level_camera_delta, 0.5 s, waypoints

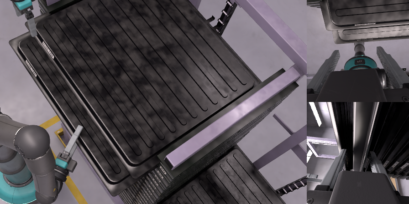R -85 1255 444, 39 -6 92, 3 100 5, 48. L -264 1040 723, 0 100 0, 60 0 -80, 80. Camera 2739, 12 90 41, 99 -13 0

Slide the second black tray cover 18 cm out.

R440500500500479500532 L499500500
